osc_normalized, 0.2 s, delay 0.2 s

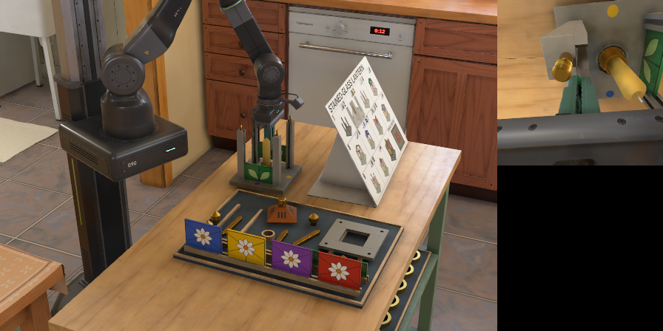R 339 284 78, 0 0 -100, 42 -91 0, 4. Base. Camera 1669 -991 958, -66 59 -46, 67 74 -1

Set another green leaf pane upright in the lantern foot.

[-0.001, 0.000, -0.019, 0.000, 0.000, 0.000, 1.00, 0.000, 0.000, 0.000]
